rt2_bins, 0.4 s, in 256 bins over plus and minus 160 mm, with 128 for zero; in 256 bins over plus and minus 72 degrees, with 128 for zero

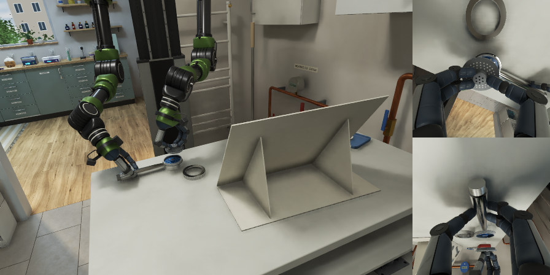R 541 -187 23, -6 47 -88, -99 -14 -1, 16, tips 0 -17 145, 12 17 146, -12 14 145. L 520 -36 71, -2 4 -100, 51 -86 -4, 17, tips 0 17 128, 12 -17 130, -12 -17 130. Base. Camera 1327 -83 480, -89 18 -43, 23 97 -8

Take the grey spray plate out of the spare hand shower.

0 128 128 128 128 128 128 254 128 128 128 128 128 128 128 128 128 125 175 107 128 128 130 229 128 128 128 128 128 128 128 128 128 128 128 128
